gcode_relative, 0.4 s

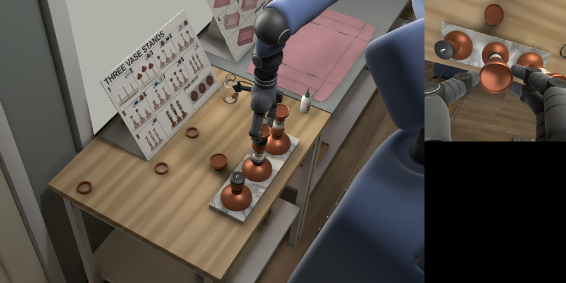R 570 -191 207, -1 -1 -100, 48 -88 0, 47, tips 0 -36 176, 15 34 178, -15 34 178. Base. Camera -178 660 1399, 50 -45 -74, -66 -75 1

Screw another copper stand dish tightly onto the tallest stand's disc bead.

G91 G1 X0.7 Y0.0 Z-0.5 A0.0 B-0.2 C-41.6 S31.9
M100 (thumb) 0.0 1.2 -0.3
M100 (middle) 0.0 -1.5 -0.2
